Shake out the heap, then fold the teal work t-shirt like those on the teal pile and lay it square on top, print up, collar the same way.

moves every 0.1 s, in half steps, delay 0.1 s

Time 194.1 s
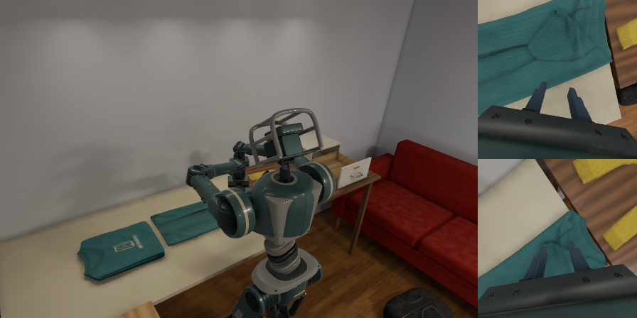C527 R512754681504597525599492515042e573686628 L514754627504597523600494506042e466684558

R500496500501508502500 L512496507
hold
L500500500500500500500
R500502500
R500510500e496506501 L500510500e501504502
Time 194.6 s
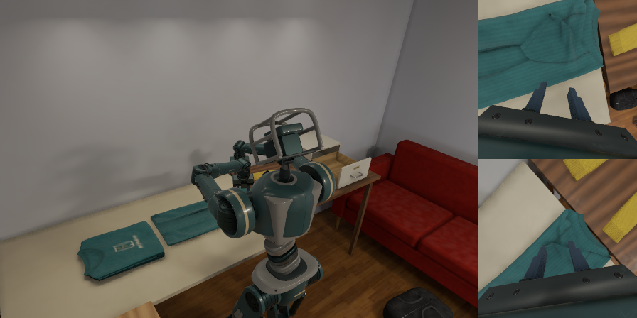C527 R513753681505597525599493509042e573686628 L517753628504597524599493509042e467684559

R500526500e496522501 L500526500e499520502
R500542500e498540501 L500542500e498540501
R500552500e498546501 L500550500e498548501
R500554500e498548499 L498554501e498550501
R500546500e498544501 L500548500e498544501
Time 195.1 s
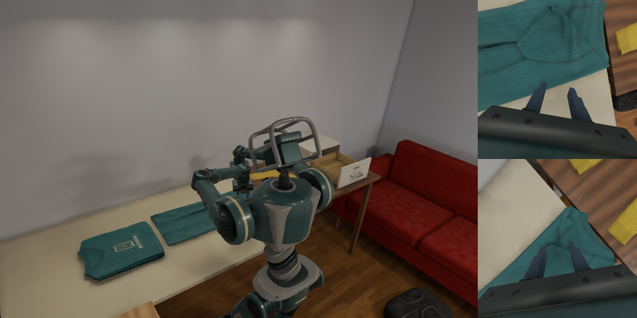C527 R513764681505597525599493509042e572695628 L517764628504597524599493509042e468694559

R500534500e501538502 L500534500e498536501
R500518500e501526502 L500518500
L500502500
hold
hold
